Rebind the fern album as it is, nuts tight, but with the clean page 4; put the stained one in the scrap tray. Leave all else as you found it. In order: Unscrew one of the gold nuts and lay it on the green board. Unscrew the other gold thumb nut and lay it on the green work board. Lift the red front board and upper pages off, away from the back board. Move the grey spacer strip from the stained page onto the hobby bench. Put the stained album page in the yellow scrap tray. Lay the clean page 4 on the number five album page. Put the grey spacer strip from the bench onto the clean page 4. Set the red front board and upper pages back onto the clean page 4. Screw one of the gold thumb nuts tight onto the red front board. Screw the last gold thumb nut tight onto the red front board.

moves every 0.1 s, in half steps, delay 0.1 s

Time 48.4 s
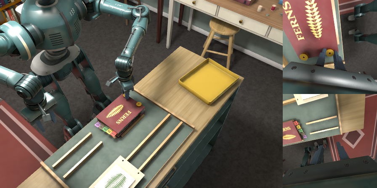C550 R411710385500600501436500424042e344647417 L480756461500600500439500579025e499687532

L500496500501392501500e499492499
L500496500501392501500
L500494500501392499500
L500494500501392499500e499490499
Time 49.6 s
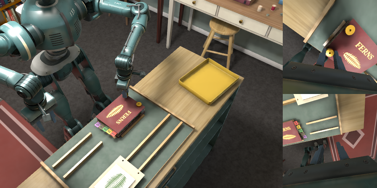C550 R411710384500600501436500424042e344647417 L480754461500600500489500401025e498683532

L500496500500392500500
L500496500500392500500e497486497
L500496500500398500500
L500496500500438500500
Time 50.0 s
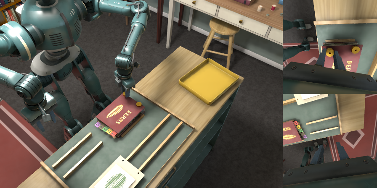C550 R411710385500600501436500424042e344648417 L480753461500600500573500432025e498680532

L500498500500480500500
L500500500500496500500
hold
hold
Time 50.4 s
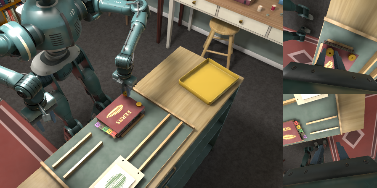C550 R411710384500600501436500424042e344647417 L480753461500600500584500446025e498680532

L500498500
L502496504
L506496517500502500500
L516498533500504500500
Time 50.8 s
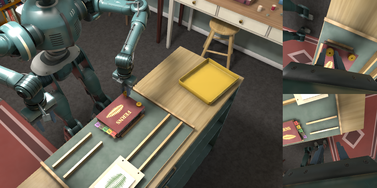C550 R411710384500600501436500424042e344647417 L480752462500600500584500446025e498680532

L523500549500504500500
L527506557500504500500
L519530542503504500500
L508554518e504522504
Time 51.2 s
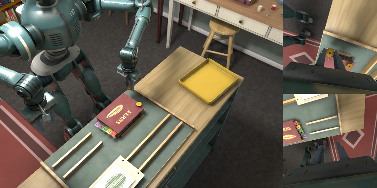C550 R411710385500600500436500424042e344647417 L485755473500600500582500443025e503681543

L503560503e500524492
L500554500e500524494
L499536499e500518497
L500518500e500510497
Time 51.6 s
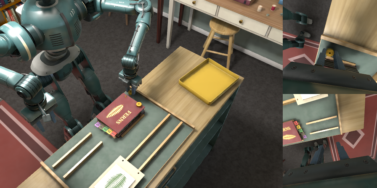C550 R411710384500600501435500424042e344648417 L486766474500600501582501443025e503685542

L500508500e500502500
L499506499497500500510
L499504499500500500508
L501500499500500500500
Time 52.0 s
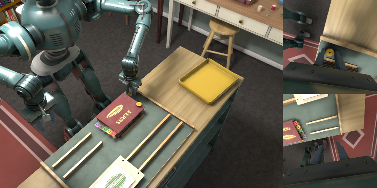C550 R411710384500600501435500424042e344648417 L486768474500600500582500443035e503686542

L500500500
hold
hold
hold
L500482500
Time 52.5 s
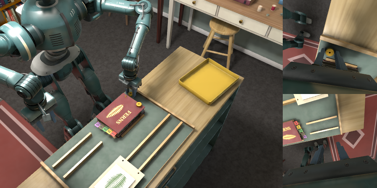C550 R411710384500600501436500424042e344648417 L486768474500600500582500443033e503686541

L500462500
L500438500
L500428500500506500500
L503444494500534500500
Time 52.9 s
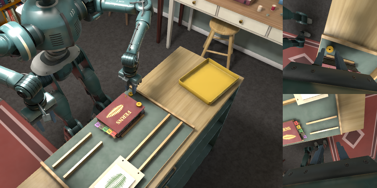C550 R411710384500600501436500424042e344648417 L486758473500600500582500443033e503681544

L505472488500566500500e497490494
L506490484500590500500e495496487
L508498483500602500500e495502485
L509500481500608500500
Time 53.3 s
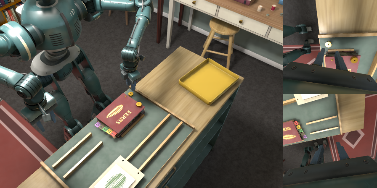C550 R411710384500600501436500424042e344647417 L487752471500600500540500409033e502680542

L506502481500608500500
L508500483500610500500
L508500483500608500500e495506487
L508500483500608500500e494502483
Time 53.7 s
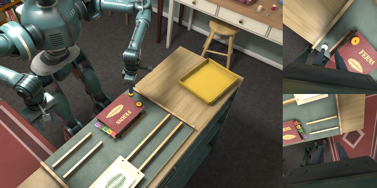C550 R411710384500600501436500424042e344648417 L488752467500600500460500408033e501683539

L508500480500610500500e494508483
L508500480500608500500e494510483
L508500483499608501500e495508487
L508500483499610501500e495510487
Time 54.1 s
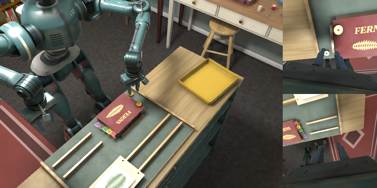C550 R411710384500600501436500424042e344647417 L490752463500600500405500467033e500684535

L508502483499610499500e494506486
L506500481499608499500
L509498481500608500500
L508500483500608500500
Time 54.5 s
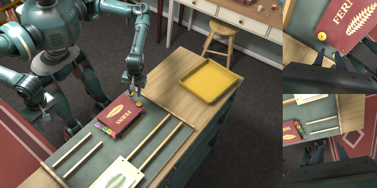C550 R411710384500600501435500424042e344648417 L492752459500600500412500548033e498686532

L508502483500610500500e491502483
L506500481500610500500
L508498480499608499500
L508500483497608500500
